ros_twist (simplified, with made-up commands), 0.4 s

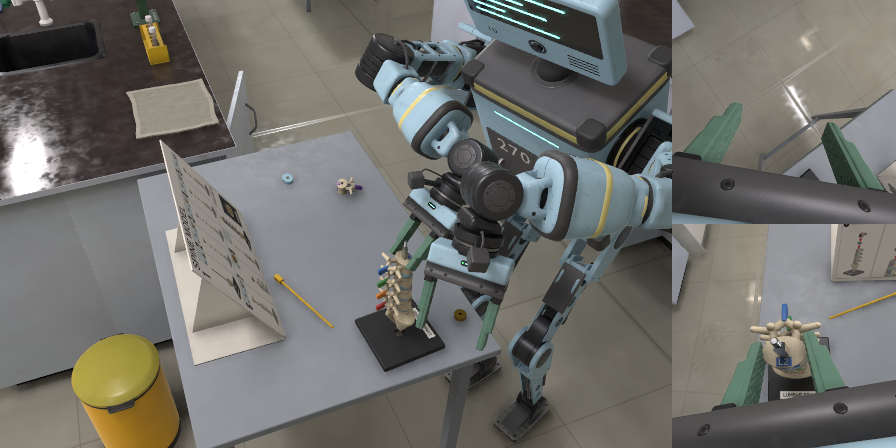R 560 74 231, 67 -5 -74, -7 -100 0, 38. L 674 294 328, 45 22 -87, 45 -90 1, 78. Base. Camera 1137 655 1057, -44 -60 -67, -80 61 -2

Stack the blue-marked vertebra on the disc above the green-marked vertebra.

right_twist: {linear: {x: 0.000, y: -0.002, z: -0.010}, angular: {x: 0.00, y: -0.01, z: 0.00}}
right_gripper: {position: 0.049}
left_twist: {linear: {x: 0.000, y: 0.000, z: 0.000}, angular: {x: 0.00, y: 0.00, z: 0.00}}
left_gripper: {position: 0.078}
cmd_vel: {linear: {x: 0.000, y: 0.000}, angular: {z: 0.000}}
